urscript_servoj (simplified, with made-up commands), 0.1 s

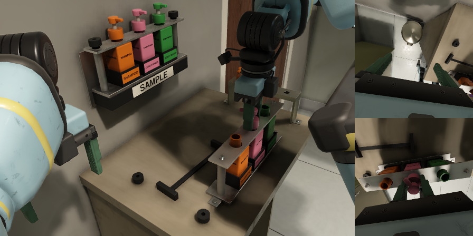R joints 147 28 -102 122 -71 79 86, 389 -80 929, 0 0 -100, 6 -100 0, 32. L joints 140 56 -93 99 102 -100 44, 517 322 978, 0 0 -100, 0 -100 0, 110. Torso joints 329. Base. Camera 162 465 1309, 54 -65 -54, -79 -61 -6
right: servoj([2.5695, 0.4903, -1.7778, 2.1249, -1.2393, 1.3821, 1.5032])
right: rq_move(180)
left: servoj([2.4469, 0.9692, -1.6182, 1.7210, 1.7784, -1.7512, 0.7667])
left: rq_move(0)
set_torso([0.329])
set_base([0.000, 0.000, 0.0000])

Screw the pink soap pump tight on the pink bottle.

right: rq_move(108)
